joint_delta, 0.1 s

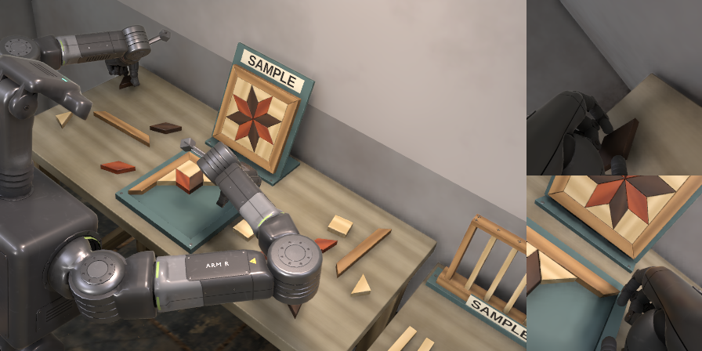R joints 108 47 -93 119 -119 73 -105, 521 -134 48, 0 8 -100, 100 5 0, 25, tips 16 19 107, 16 74 108, 6 43 74, -10 40 64, -22 39 59. L joints 109 36 -106 56 64 -86 102, 686 418 31, 8 -1 -100, -21 -98 0, 16, tips 17 -25 107, 17 -69 108, 6 -43 65, -10 -41 58, -22 -41 52. Torso joints 166. Base. Camera -311 -770 1074, 62 41 -67, 63 -77 10

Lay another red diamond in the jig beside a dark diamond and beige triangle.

R502597502535519480428500t500500500i500500500m500500500r500500501l500500500 L523516508555499478497485t501492497i501507497m500499498r500500500l500500500 B500500500
